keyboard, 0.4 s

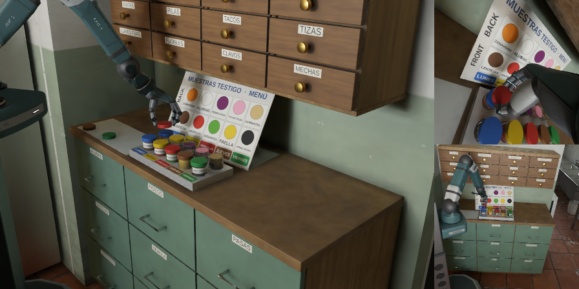R -185 542 1528, -1 100 0, 94 1 35, 46, tips 14 16 124, 21 77 125, 4 77 125. Base. Camera 1500, 0 38 92, 100 0 0

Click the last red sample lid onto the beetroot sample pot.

> d61 f5 s65 e8 x15 thumb 1 -1 0 index 1 1 1
